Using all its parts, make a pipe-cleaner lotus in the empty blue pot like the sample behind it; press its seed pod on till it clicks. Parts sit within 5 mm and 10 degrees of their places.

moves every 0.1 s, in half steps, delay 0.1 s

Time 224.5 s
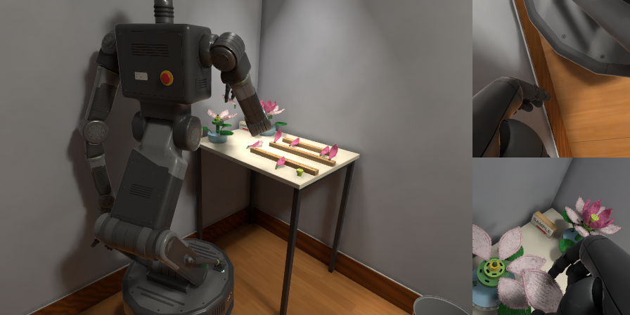C521 R494561607477597511543500590027t516517624i515574626m507545562r490543556l478541551e527571536 L361709510466574441476433430096t515512623i521394624m504394625r487393622l472396602e365579522

R419514539500460503500e506480531
R419520556500460503500e513468540
R419528566501462502500e512462546
R426538568501466502500e505468544
R440550563501470504500e490484530
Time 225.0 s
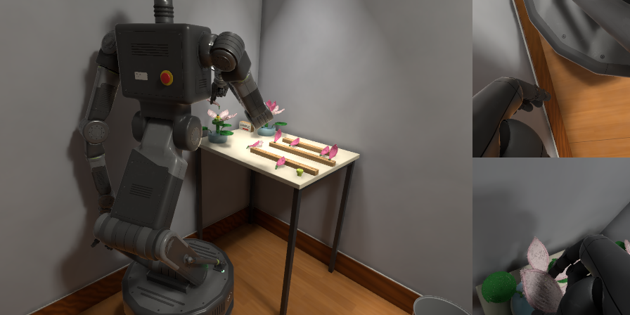C521 R473566619474597502511501599027t516517624i515574626m507545562r490543556l478541551e528565545 L361709510466574441475433430096t515512623i521394624m504394625r487393622l472396602e365579522

R457560555501474504500e484498515
R477560540501480502500
R492554523
R502538509501496502500
R504520502
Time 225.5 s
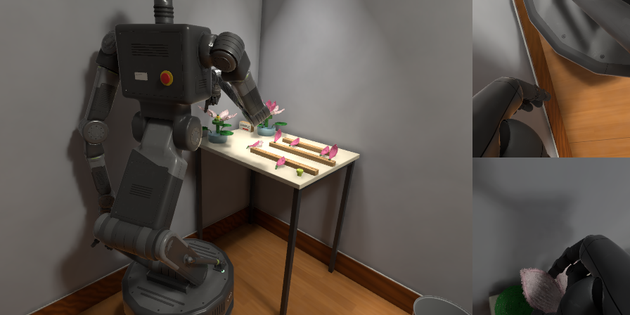C521 R464579629473596497493501600027t516517624i515574626m507545562r490543556l478541551e525563549 L361709510466574441475433430096t515512623i521394624m504394625r487393622l472396602e365579522

hold
R504500502
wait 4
R504500502
hold
hold
R503500500
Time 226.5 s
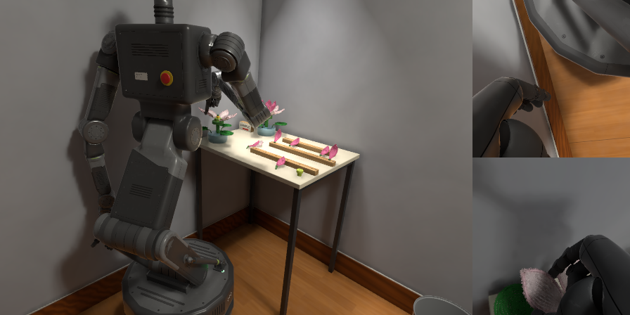C521 R465581629473596498493501600027t516517624i515574626m507545562r490543556l478541551e525565548 L361709510466574441475433430096t515512623i521394624m504394625r487393622l472396602e365579522

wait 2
R504506502503498498500
R507512502504496495500
R506514501
R504510502
R503506500
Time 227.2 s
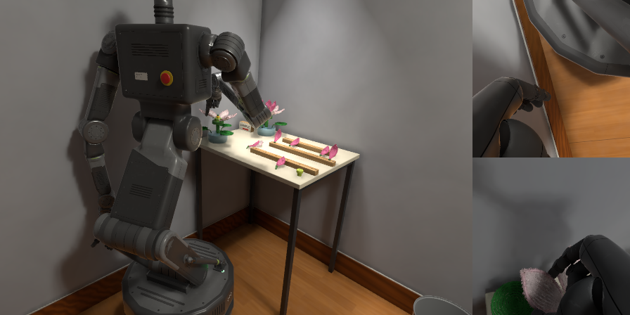C521 R466583629475597499491499600027t516517624i515574626m507545562r490543556l478541551e526565547 L361709510466574441475433430096t515512623i521394624m504394625r487393622l472396602e365579522

R503504500
R501502502
R501502504
R502502503
R504504502t500514498i501485497
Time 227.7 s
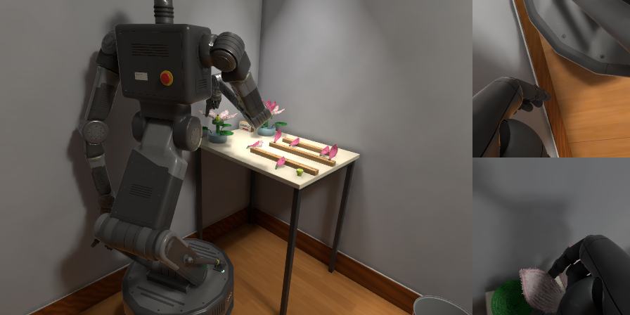C521 R466584629475597499491499600027t516517624i515574626m507545562r490543556l478541551e526565547 L361709510466574441475433430096t515512623i521394624m504394625r487393622l472396602e365579522

hold
hold
Rt500510499i502490498l500500499
Rt500506499i501493499
Rm500500501r500500501l500500501
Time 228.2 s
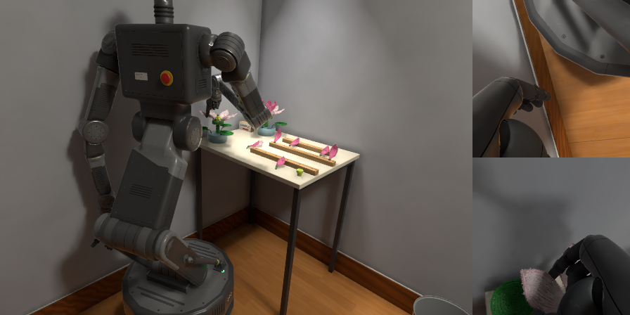C521 R466585629475597499491499600028t515517624i515574625m507545562r490543556l478542551e526565546 L361709510466574441475433430096t515512623i521394624m504394625r487393622l472396602e365579522

R501502502t500509499i501491499l500500501
R501506502502500499500t500511498i501490498
R501510502500500497500t501513499i502488498r500500499
R501510502500500497500t501514498i502487497l501500499
R501508502500500497500t501515498i502486497m500500499
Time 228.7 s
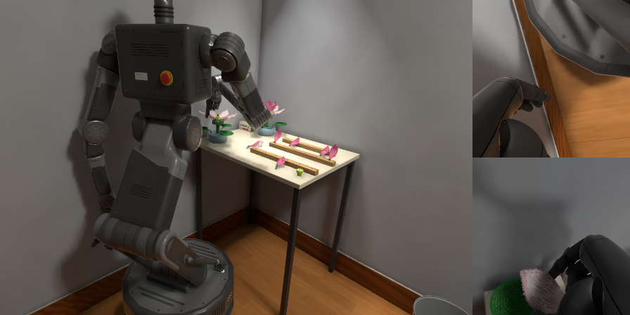C521 R466586629476597499491499600028t515517624i515574625m507545563r490543557l478541552e526566546 L361709510466574441475433430096t515512623i521394624m504394625r487393622l472396602e365579522

hold
hold
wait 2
Rt500508499i500493499
Rt500501500i500499500
Rt500499500i500501500
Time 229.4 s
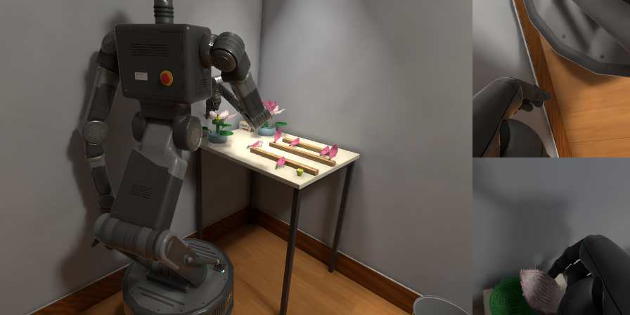C521 R466587629477597499491499600028t515517624i515574625m507545562r490543556l478541551e525566546 L361709510466574441475433430096t515512623i521394624m504394625r487393622l472396602e365579522

Rt500498500i500501500
Rt500498500i500502500
Rt500497500i500502500
Rt500497500i500503500
Rt500499500i500503500m500499504r500498502l500499502
Rm500499506r500498506l500498505
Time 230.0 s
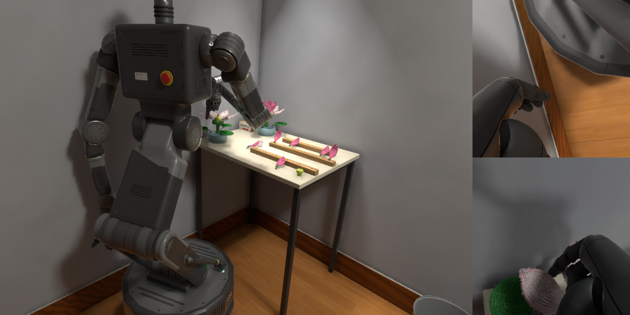C521 R466587629477597499491499600034t515513625i515577625m507545562r490543556l478541551e525566546 L361709510466574441475433430096t515512623i521394624m504394625r487393622l472396602e365579522

Rt500501500r500500505
R503494500i500501500m500500506r500499503
R506484501m500500506r500500502l501499503
R507476502r500500503
R508476501r500501503l501499502
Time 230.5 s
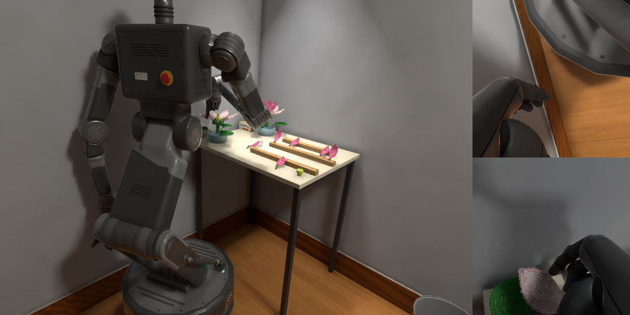C521 R466585629477597500491498600034t515513625i515580625m507544571r490541561l478539556e525566546 L361709510466574441475433430096t515512623i521394624m504394625r487393622l472396602e365579522

R506482501m500500501r500500502l500500502
Rr500500502
hold
Rr500499501
Rr500499501
R506498501t500503500i500497500
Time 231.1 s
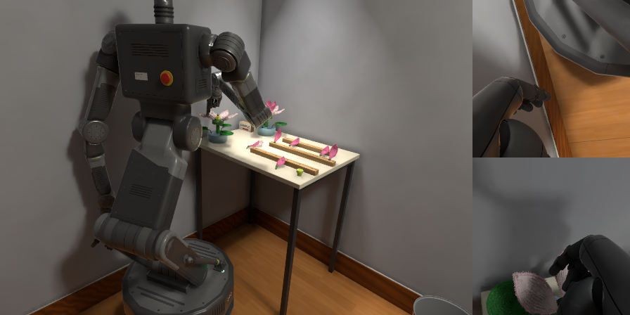C521 R467582629477597500491498600034t515513625i515580625m507544574r490541566l479539559e526564547 L361709510466574441475433430096t515512623i521394624m504394625r487393622l472396602e365579522

R516488495t500508500i500492500
R532476489t500512500i500488500
R552470479t500511500i500489500
R566470471497496500500t500502499i500497499
R582476463494488499500t501507498i501492498m500500499r500500498l500501499
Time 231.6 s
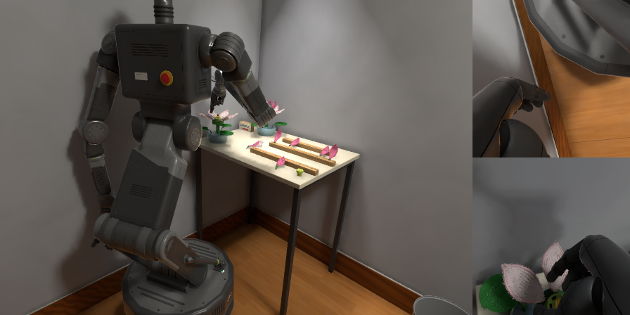C521 R474577625477597500491498600017t515524625i515568626m507544574r490540566l479539559e530563545 L361709510466574441475433430096t515512623i521394624m504394625r487393622l472396602e365579522

R590484460493480498500t500503500i500498500m500500501r499500500l500500501
R595498456491476494500t500502500i500497500m499500500l501500500
R595510456488472494500t500505499i500494499m500500498r500500499l501500499
R590522460488470494500t500499500i500501500m500500501r500500501l501500500
R586534465489470496500t500504500i500497500m500499500r500500499
